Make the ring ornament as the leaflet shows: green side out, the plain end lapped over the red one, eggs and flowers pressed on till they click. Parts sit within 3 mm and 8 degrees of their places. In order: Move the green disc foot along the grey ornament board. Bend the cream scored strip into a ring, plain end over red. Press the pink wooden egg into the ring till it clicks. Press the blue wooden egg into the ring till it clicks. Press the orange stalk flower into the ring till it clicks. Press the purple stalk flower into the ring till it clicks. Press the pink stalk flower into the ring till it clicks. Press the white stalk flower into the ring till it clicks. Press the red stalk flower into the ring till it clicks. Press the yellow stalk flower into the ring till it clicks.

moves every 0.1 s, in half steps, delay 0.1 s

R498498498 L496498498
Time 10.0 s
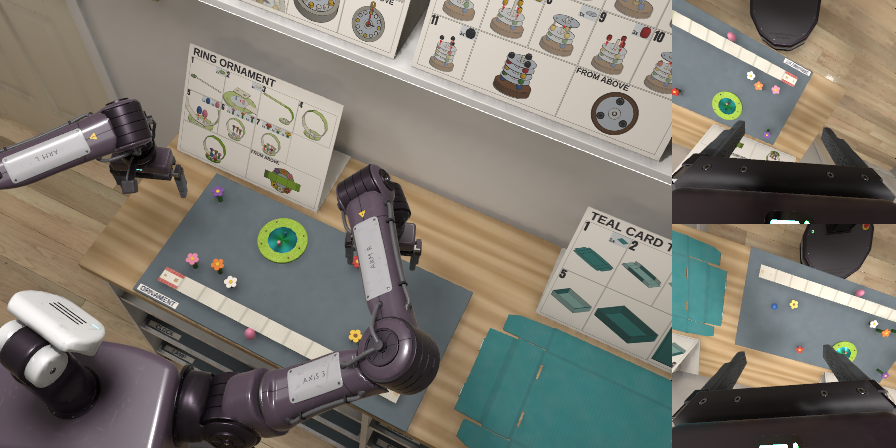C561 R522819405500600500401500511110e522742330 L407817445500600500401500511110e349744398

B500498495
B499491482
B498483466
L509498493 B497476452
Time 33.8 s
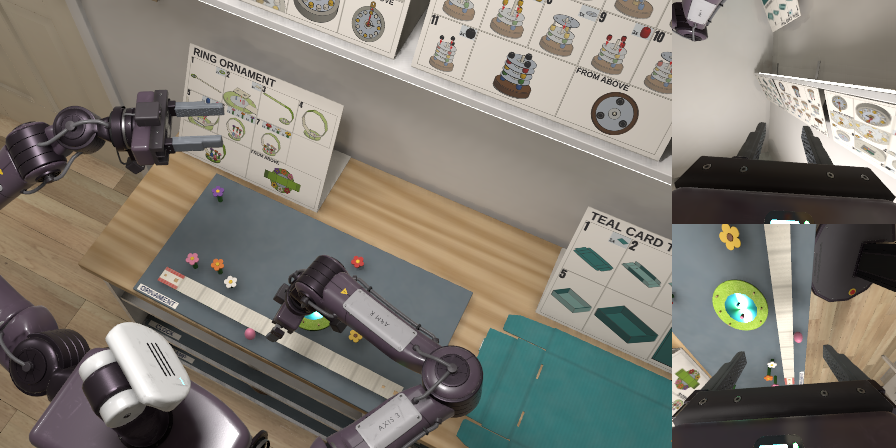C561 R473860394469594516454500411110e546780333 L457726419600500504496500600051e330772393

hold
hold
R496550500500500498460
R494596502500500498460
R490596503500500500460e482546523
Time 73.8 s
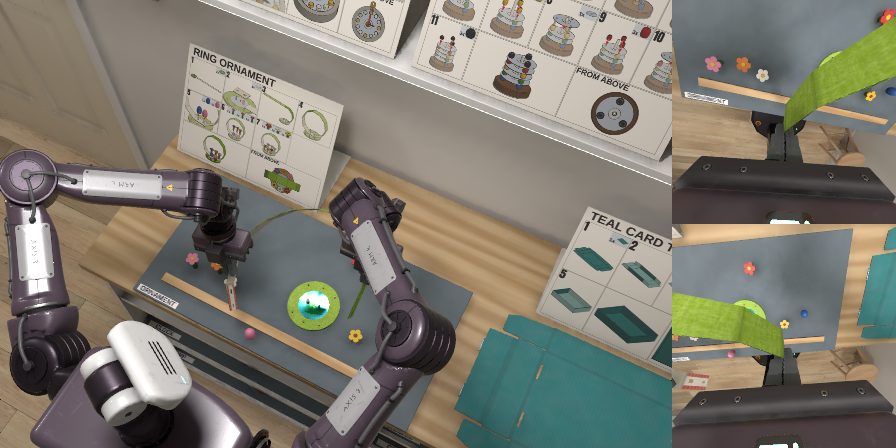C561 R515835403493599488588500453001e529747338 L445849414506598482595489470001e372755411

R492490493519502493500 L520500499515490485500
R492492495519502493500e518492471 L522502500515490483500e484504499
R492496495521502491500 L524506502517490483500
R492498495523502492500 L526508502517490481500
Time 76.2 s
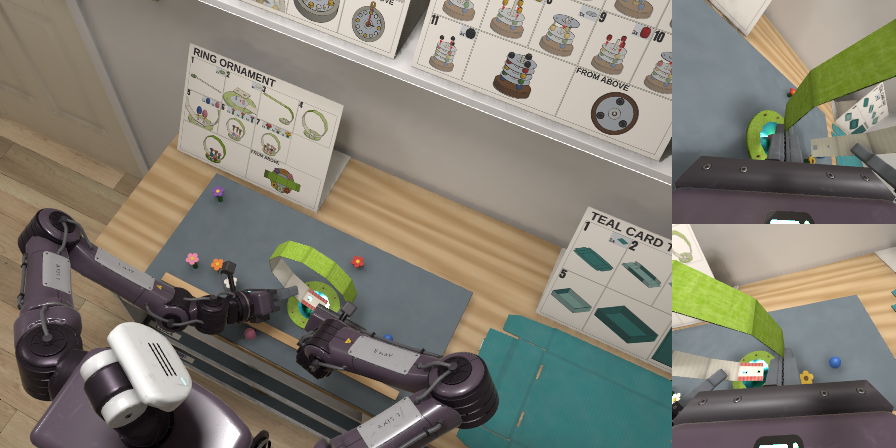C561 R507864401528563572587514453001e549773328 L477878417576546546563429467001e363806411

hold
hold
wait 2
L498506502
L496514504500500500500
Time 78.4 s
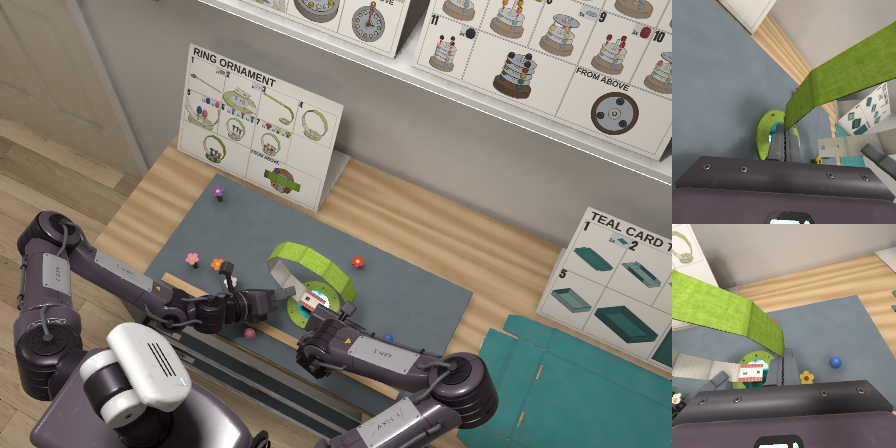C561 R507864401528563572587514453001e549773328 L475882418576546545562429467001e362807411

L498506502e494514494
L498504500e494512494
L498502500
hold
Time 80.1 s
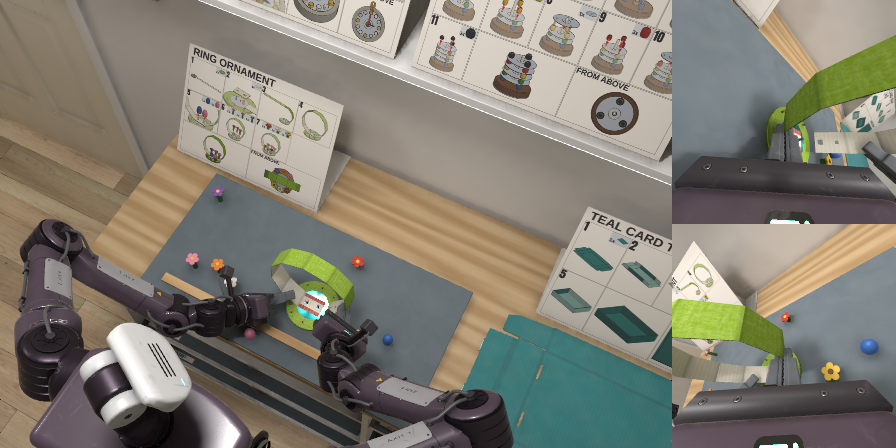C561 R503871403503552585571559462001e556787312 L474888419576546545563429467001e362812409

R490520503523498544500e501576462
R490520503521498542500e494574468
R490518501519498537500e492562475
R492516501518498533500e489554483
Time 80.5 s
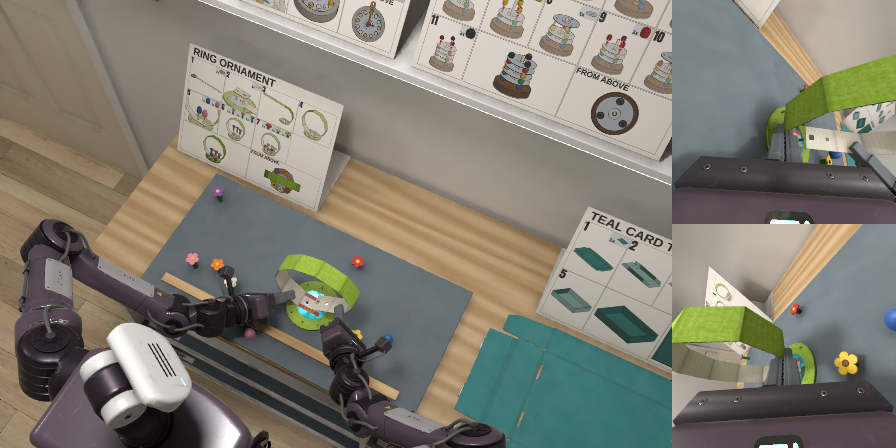C561 R502875404490537592551581472001e556800307 L474888419576546545563429467001e362812409

R494510500513498521500e491536489
hold
hold
hold
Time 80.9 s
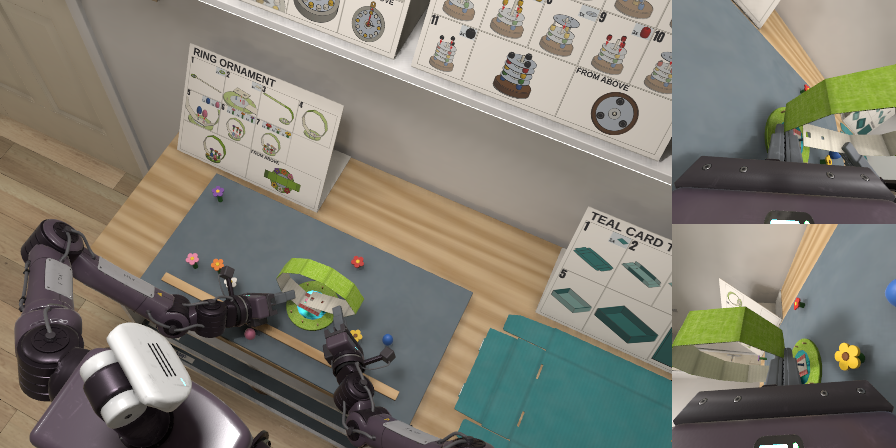C561 R501877405485527595537591480001e554807304 L475888419576546546563429467001e362812409

hold
R484520505500502500500e487530507
R473538512502504500500e477552516
R479530509
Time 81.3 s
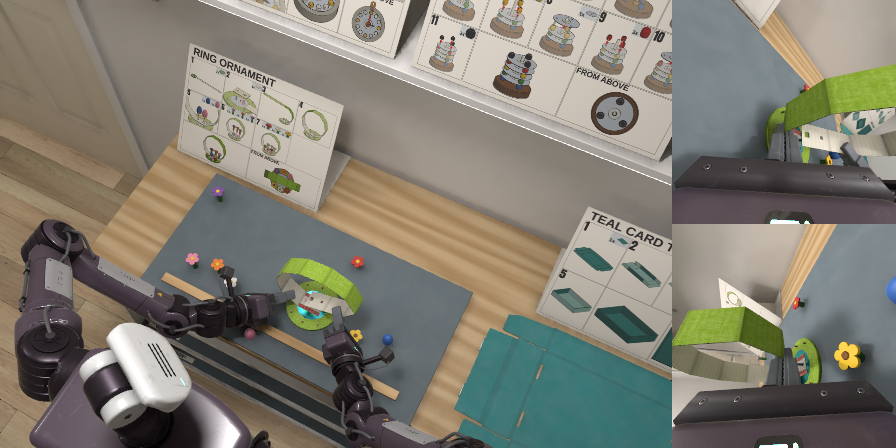C561 R498881406486527595537591480001e551813306 L475888418576546545563429467001e362812409

R494514504
R500506498
R502502494
R502500496500502500500
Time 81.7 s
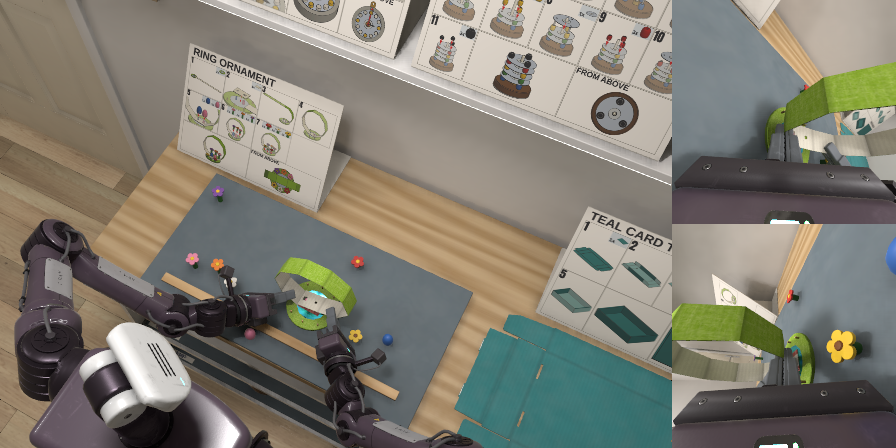C561 R497884407486526596537591480001e550815307 L475888419576546545562429467001e362812409

R502500500
R502498500
R500498496
R502498496
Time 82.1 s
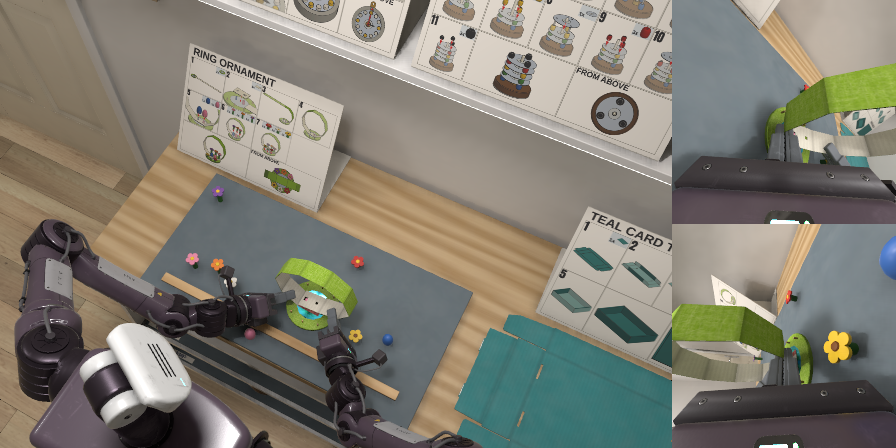C561 R497884406487527595537591480001e551815306 L475888419576546545562429467001e362812409

R502500500
R502498500
R502498498500502498500
R500500498498502496500
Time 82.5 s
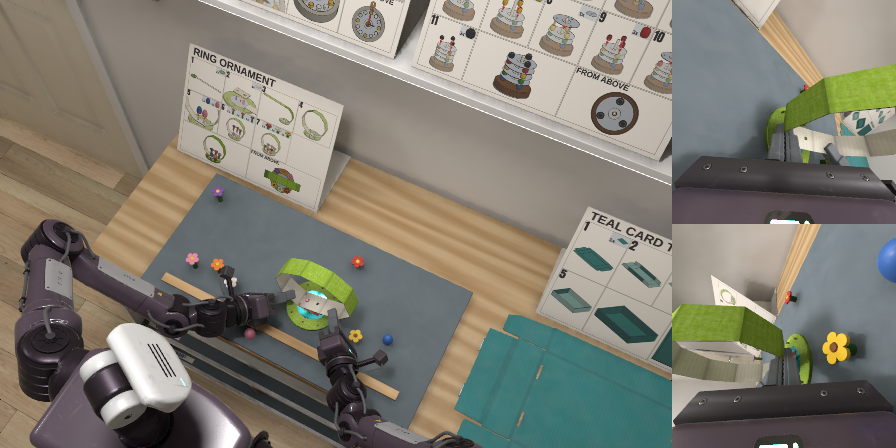C561 R498884406486527595537591480001e551815306 L475888419576546546562429467001e362812409

R500504498497502492500
R500504498495502488500
R498502498493502483500
R500502498491502483500
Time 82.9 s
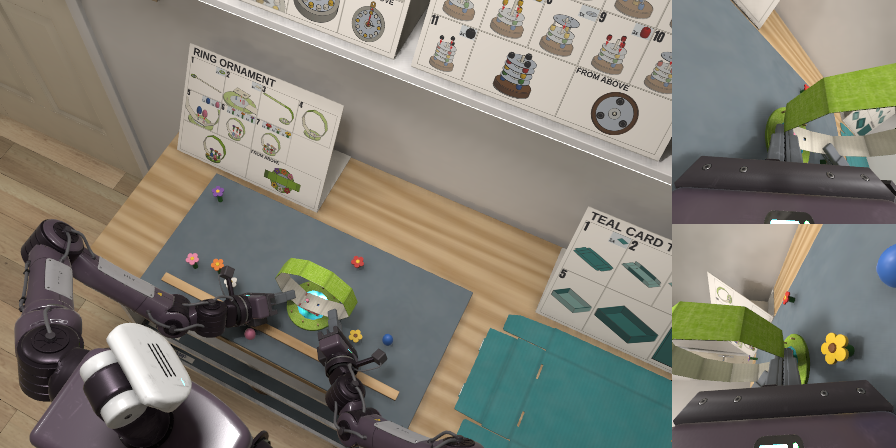C561 R498885406488530595542588477001e551814306 L475888419576546545562429467001e362812409

R500502500493502485500
R500502500
R500500500498502496500
R498502500498502496500
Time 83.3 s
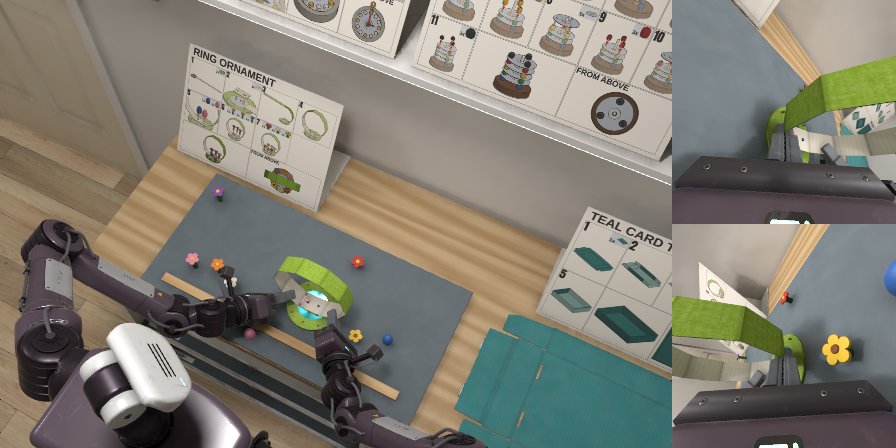C561 R498886406492536593550582473001e551813307 L475888419576546545562429467001e362812409

R496502500498502494500
R494504502497500492500
R494502502497500490500
R494500502497502492500
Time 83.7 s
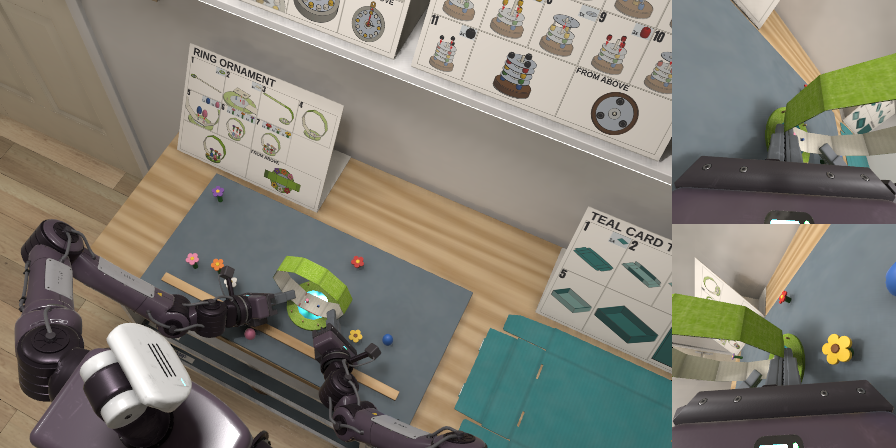C561 R497887406493539592554579471001e551813308 L475888419576546546562429467001e362812409

R496502502497502492500
R496500502497500492500
R498500500497500492500
R498498500495502490500e499494512 L500498496502500504500
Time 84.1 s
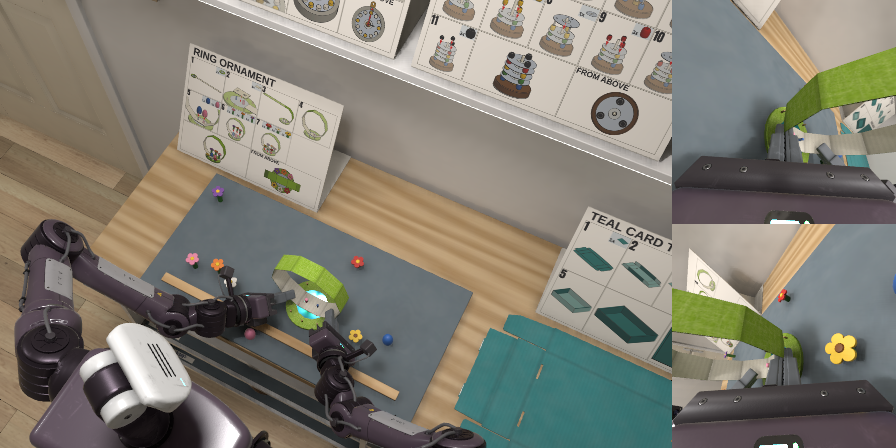C561 R497887407496542591558575468001e551813309 L474888419576546546563429467001e362812409

R498498498495502488500 L502496496505500510500
R500498498495500488500 L502496496507500515500
R500498500495500490500 L502496496505498512500
L500498498503498508500
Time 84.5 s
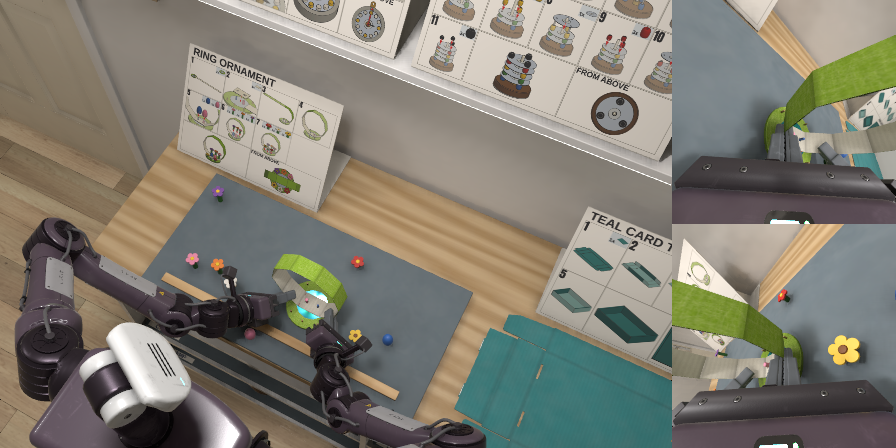C561 R496887407500546589564568465001e551812311 L475888418573549547567435464001e364811410

L498498500500500500500
R500502498509502513500 L496502500489500481500
R502504496514502523500 L492506501482500469500
R502502496511500517500 L494504500488500477500
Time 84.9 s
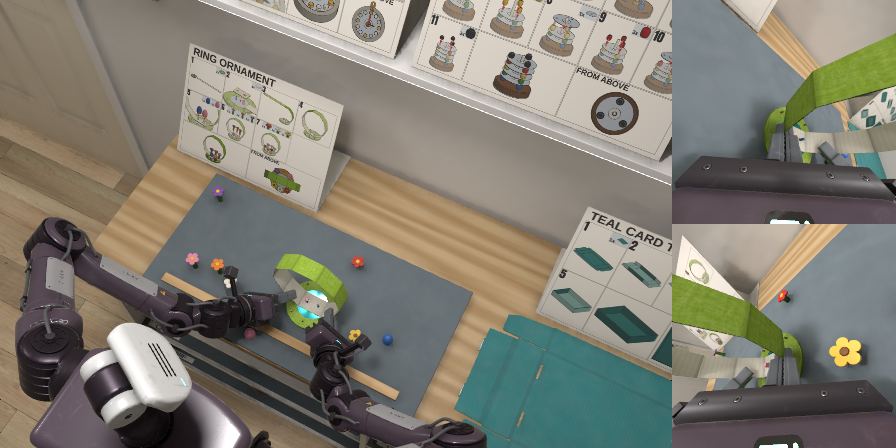C561 R497888407498544590561571466001e551813310 L475888419576546546563430466001e362812408

hold
hold
hold
hold
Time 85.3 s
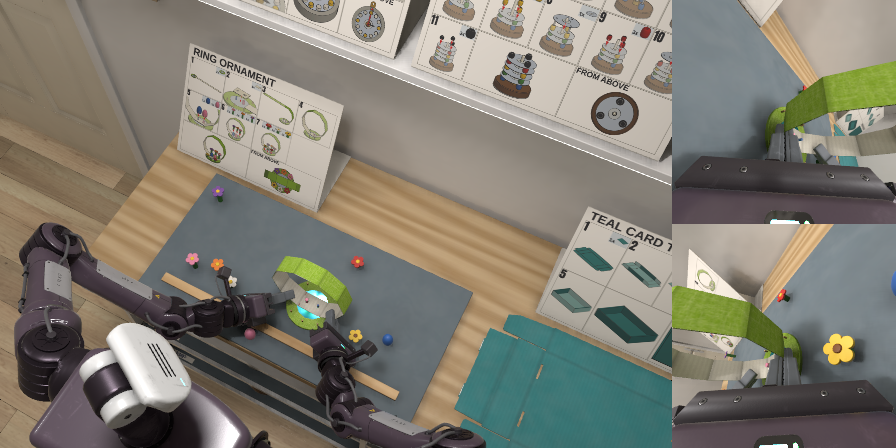C561 R497888407495541591558575469001e551813309 L474888419579542544558425469001e361813408

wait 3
R504488496507500513500
R508478495514500525500
R508478495513502521500e505496488
R504480494507502513500
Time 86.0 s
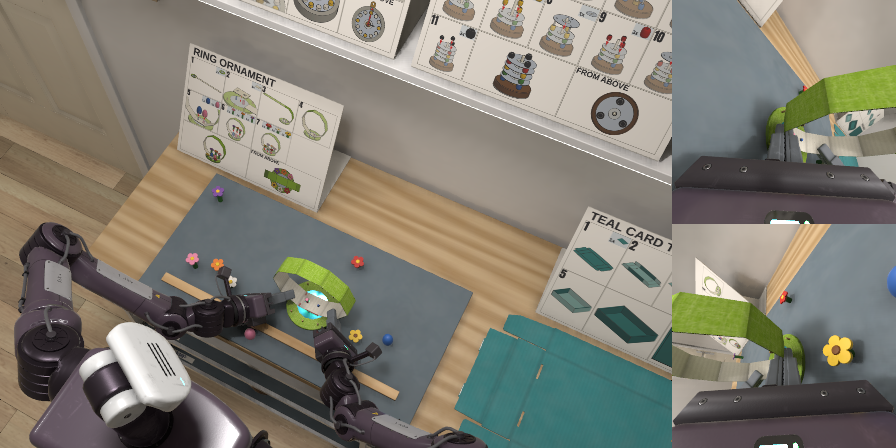C561 R498885406491535593548583474001e552813306 L474888419579542544558425469001e362813408

R506480496505502508500
R506480496506500506500
R504478496507500509500
R504480494505502508500
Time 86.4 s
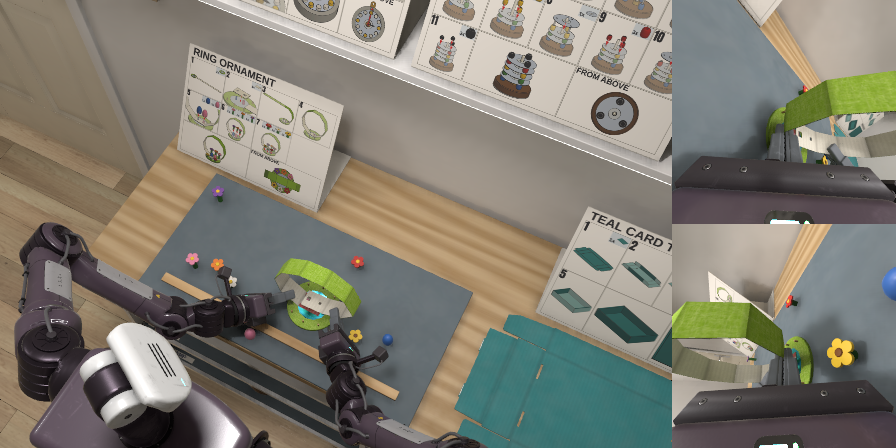C561 R499881406489531594543587477001e553811305 L474888419579542544558425469001e361813408

R504482494505502508500
R504484496506502506500
R502490498
hold
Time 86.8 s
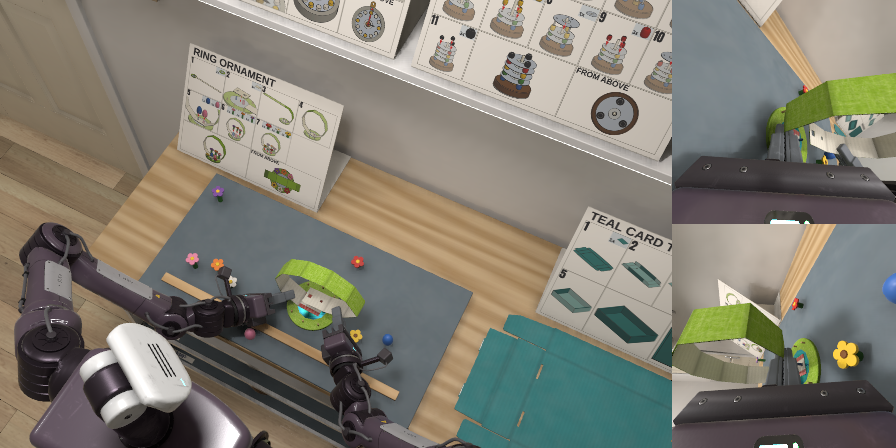C561 R500878405487527595538590480001e553811302 L474888419579542544558425469001e361813408

hold
hold
hold
R487528507
R475554512500502500500
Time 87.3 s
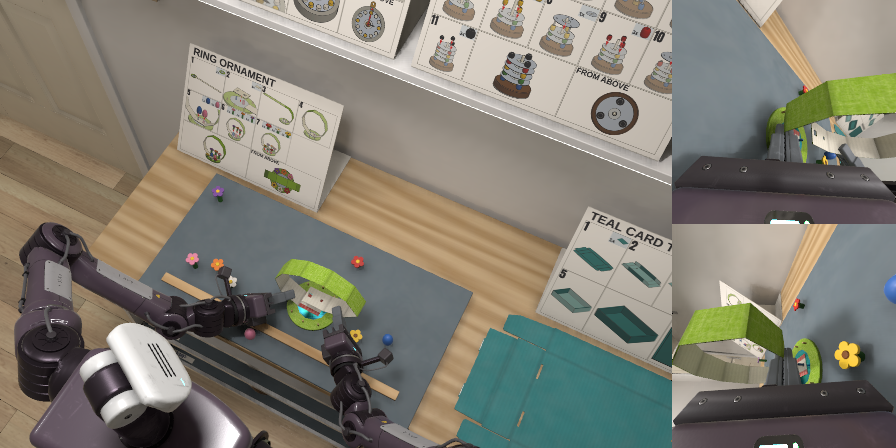C561 R499880405487527596537591480001e552812303 L474888419579542544558425469001e361813408

R481544509
R494518502
R498512496
R500512494
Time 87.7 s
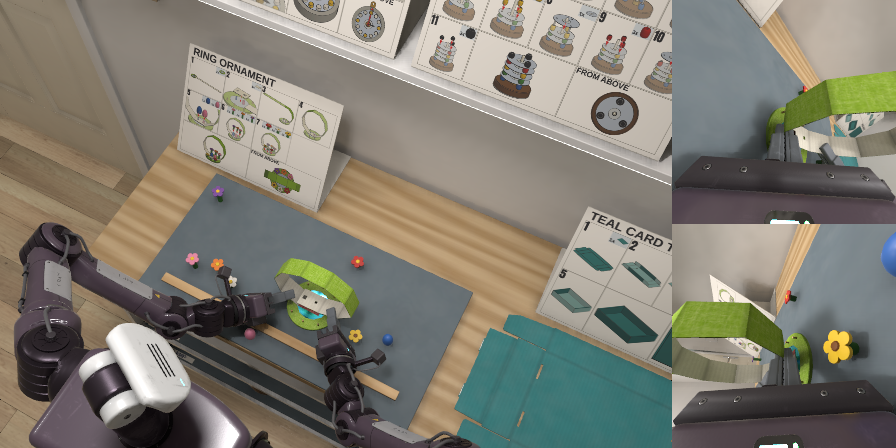C561 R497885407487527595537590479001e550816306 L474888419579542544558425469001e362813408

R502512496
R504510496
R504510494
R505508492
R507510492e498504506
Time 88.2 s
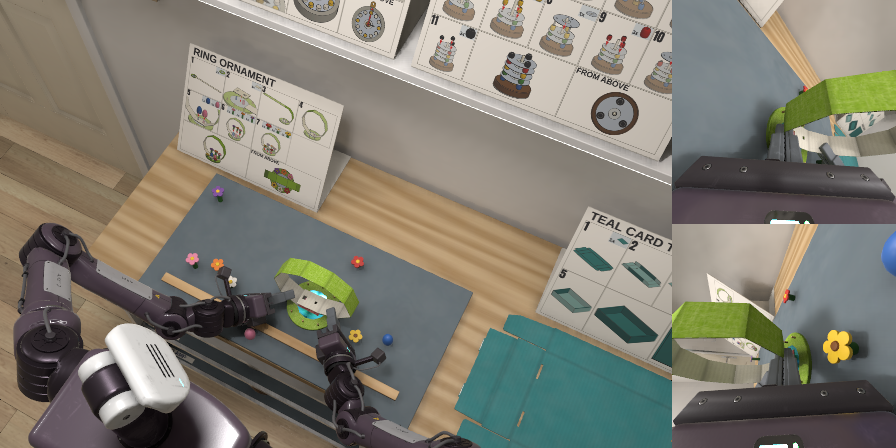C561 R497885407487528595537590478001e550816306 L474888419579543544558425469001e362813408

R506510494
R507510492
hold
R507512492502500496500
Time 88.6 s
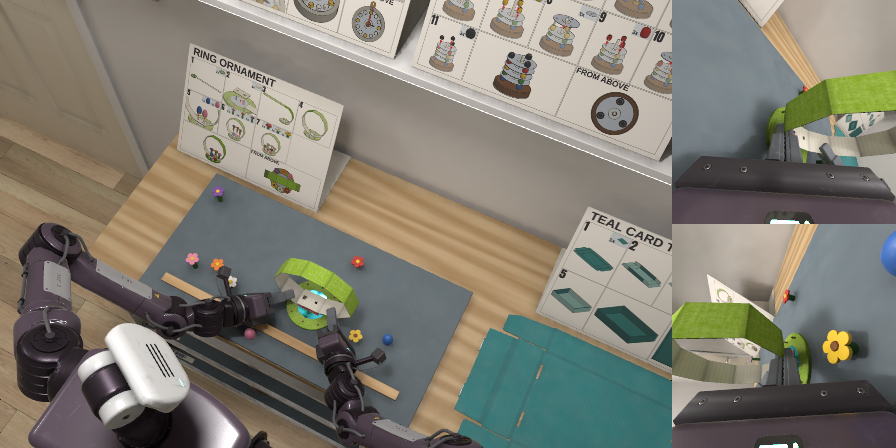C561 R497885407487528595537590478001e550815307 L474888419579543544558425469001e361813408

R507514492499500492500
R507508492497500486500
R505500492495500484500
R502496494495500484500
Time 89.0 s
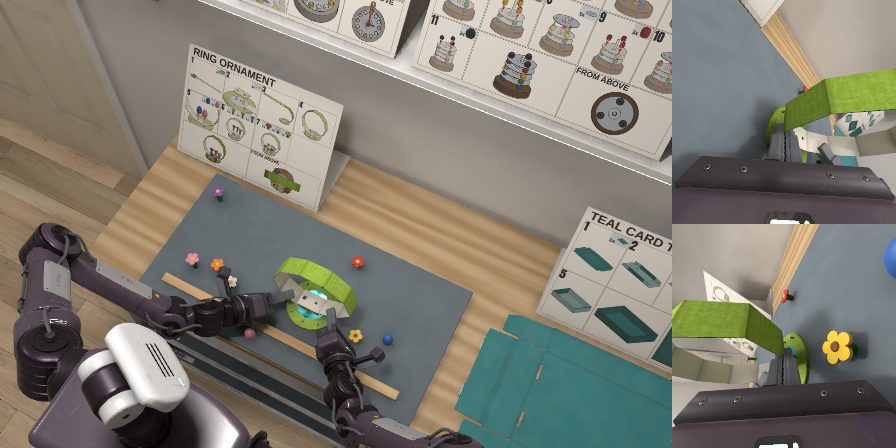C561 R497886407489532594542588476001e551815307 L474889419579543544558425469001e361813408

R498498496495500486500
R498502498497500492500
R498502500
R496502500498500496500
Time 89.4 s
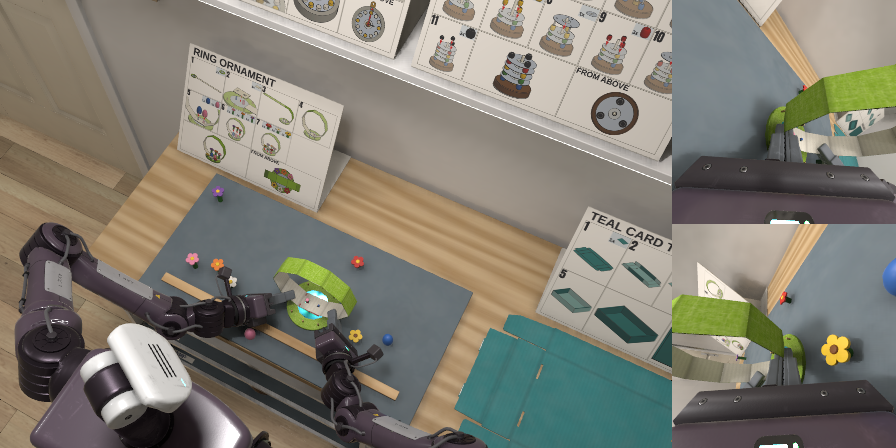C561 R498886406492536593550582472001e551813307 L474888419579543544558425469001e361813408

R494502500496500494500
R494502502495500492500
R494504502495500492500
R494502502496500494500
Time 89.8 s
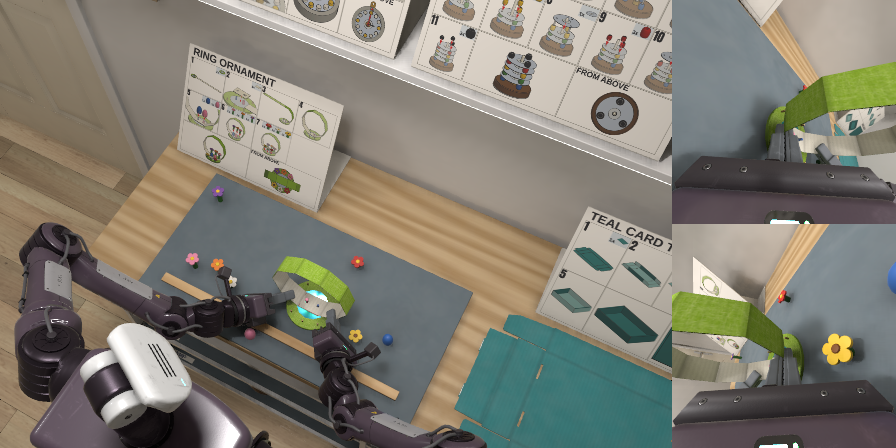C561 R497887407494539592554579470001e551813309 L474888419579543544558425469001e361813408

R494502502496500494500
R494500500497500492500
R496500500495500492500 L500498496500500502500
R496500500495500492500 L502496496505500510500
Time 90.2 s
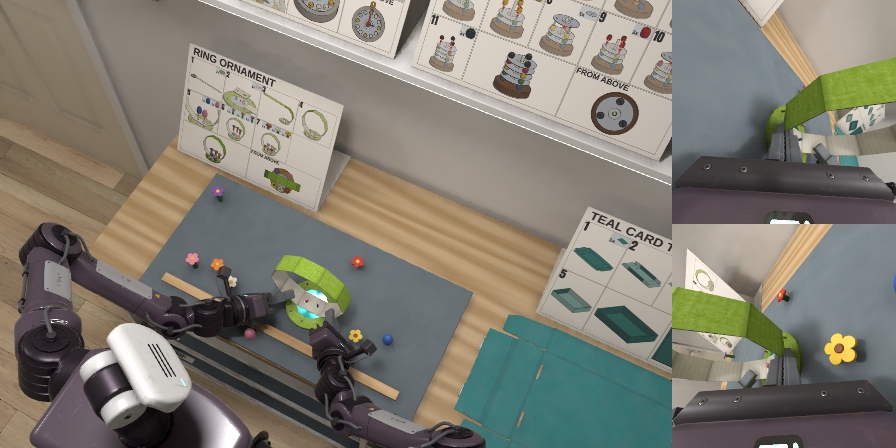C561 R497888407497543590559574467001e551813310 L474888419579543544558425469001e361813408

R498498500495500490500 L504494494511500521500
R498498498493500489500 L504494494511500521500
R500498498493500489500 L504496496509500515500
L502498498505500508500
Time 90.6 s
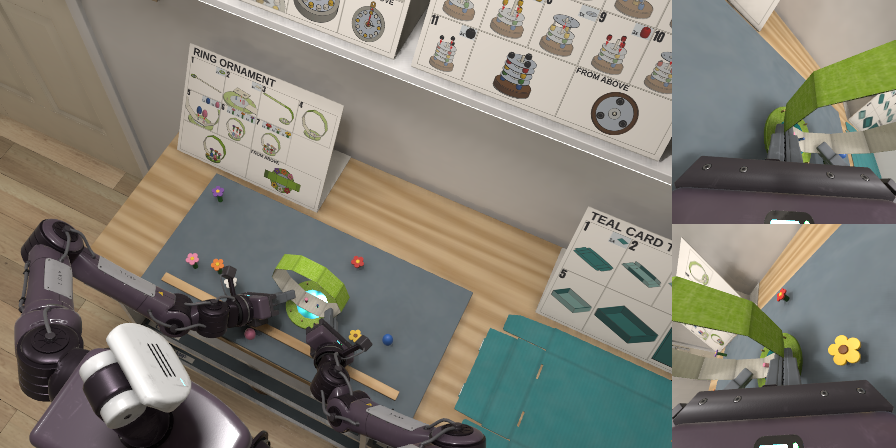C561 R496888407500547588564568464001e551812311 L475888419573549547567435465001e363811409

R498502498500500500500 L500498498500500500500
R500504498507500513500e498502500 L496502500491500481500e494504498
R502504498512500523500 L494506502484500469500
R500504498509500519500 L494504500488500477500
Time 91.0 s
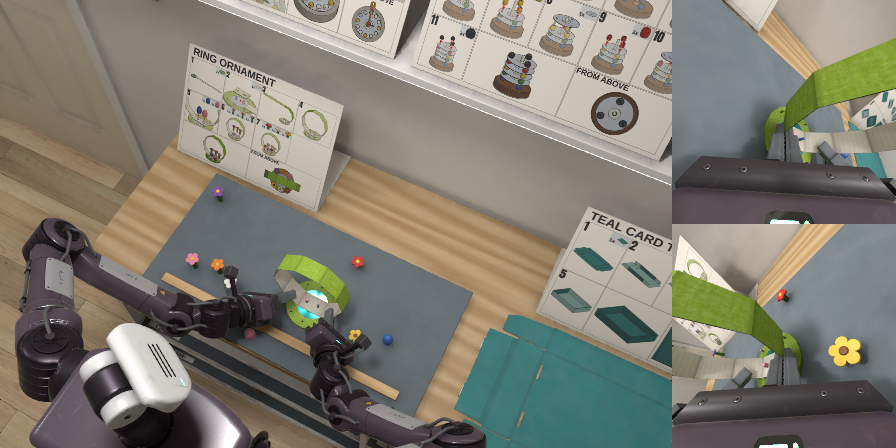C561 R497888407498545589561571466001e551812311 L475888419576546546563430466001e362812409

hold
R498500498
hold
R498498498502500502500
R500488496509500513500
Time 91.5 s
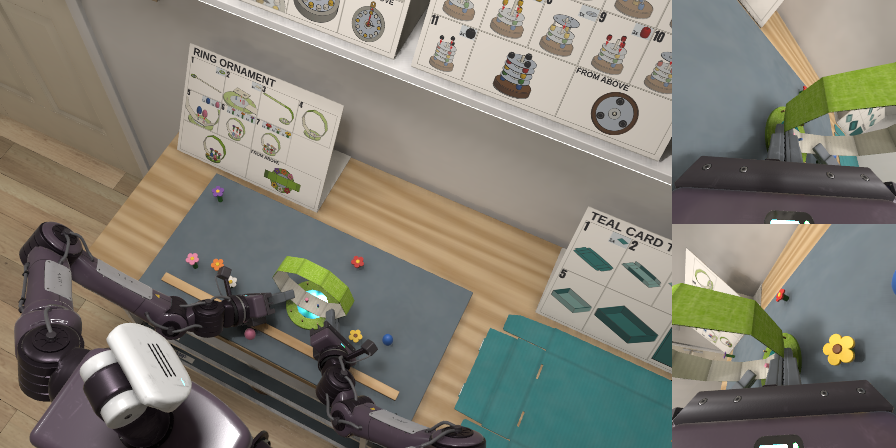C561 R497888407495542591557576468001e551813310 L474888419579543545558425469001e362813408

R504480494514500523500
R506478494511500521500
R504480496507500513500
R504480496505500508500
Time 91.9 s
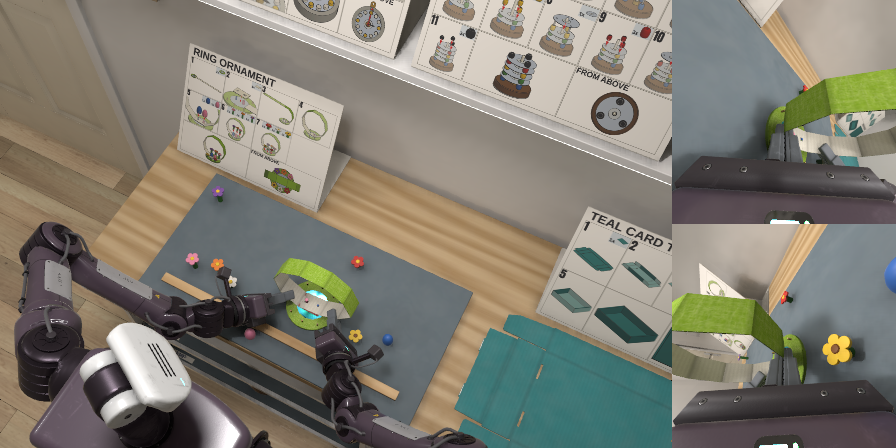C561 R498885406490535593547584474001e551813307 L474888419579543544558425469001e362813408

R506480496505500508500
R504478496505500508500
R504478494505500508500
R504482494505500508500
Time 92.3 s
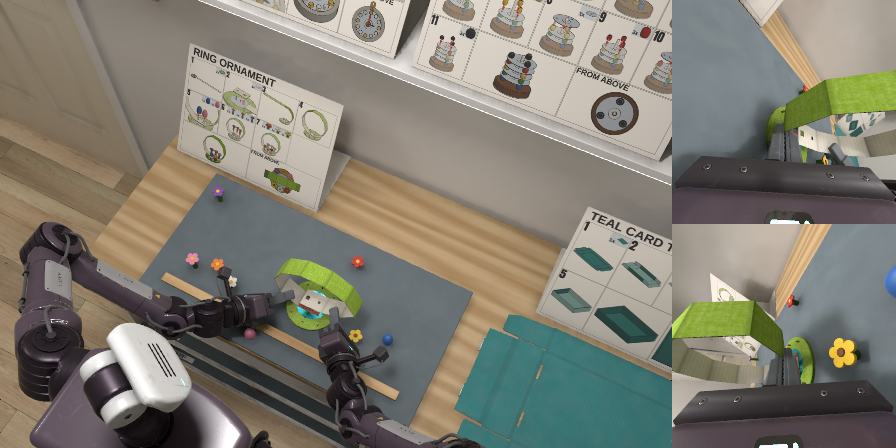C561 R499881406488530595541588477001e553812304 L474888419579543544558425469001e362813408

R502484496504500506500
R500490498502500504500
R500496498
hold
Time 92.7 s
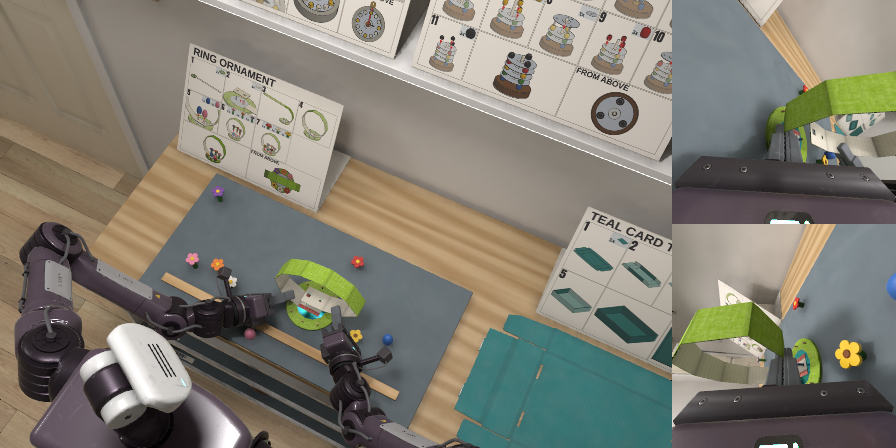C561 R500878405487527595537591479001e553811302 L474888419579543544558425469001e362813408

hold
hold
R486528505500498500500e488516527
R475552512
R479542511
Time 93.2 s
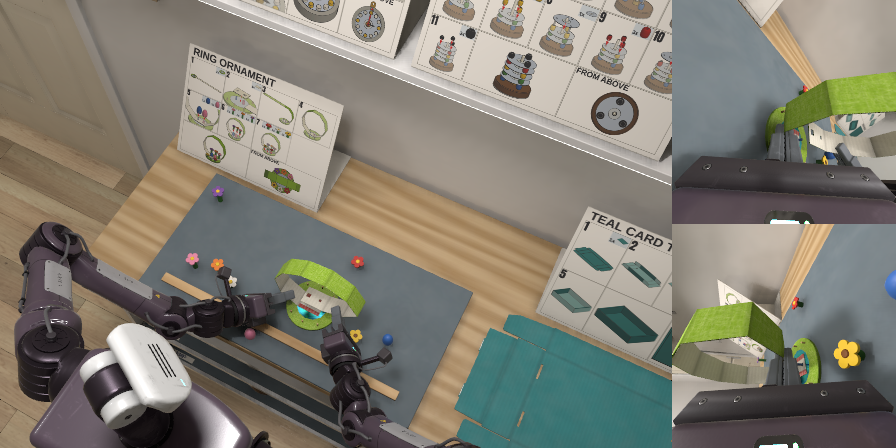C561 R499880406487527595537591480001e552812304 L474888419579543544558425469001e362813408

R494518502
R498512496
R500512494 L500500498
R502512494
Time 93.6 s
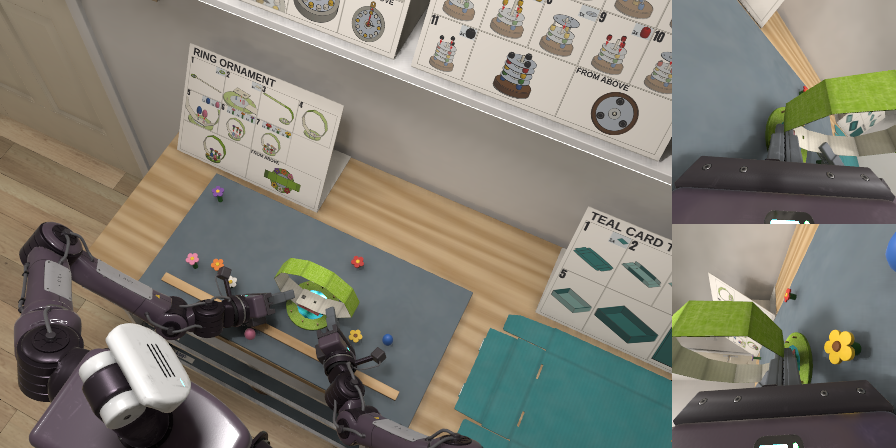C561 R497885407486528595537590479001e550815307 L474888419578543545559425469001e362813408

R504510496
R504510494502500500500
R505510490
R507508492
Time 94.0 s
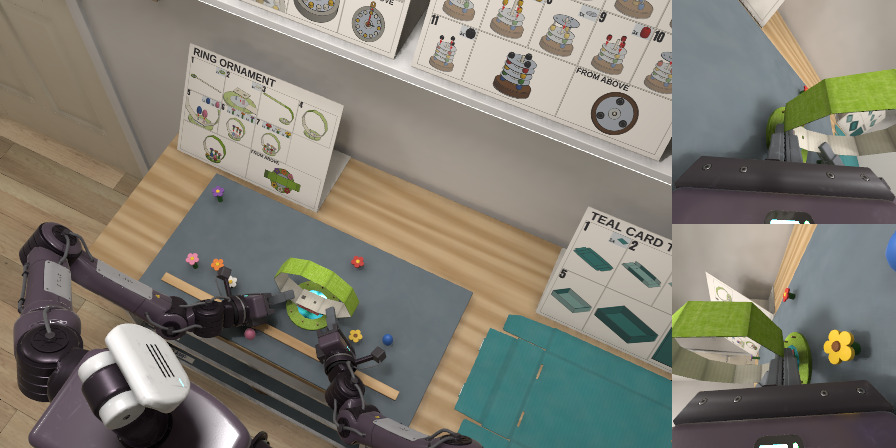C561 R497885407486529595537590478001e550815307 L474889419578543545559425470001e362813408

hold
R507508492
R507510490
R507512490502498496500
R507514490499498492500
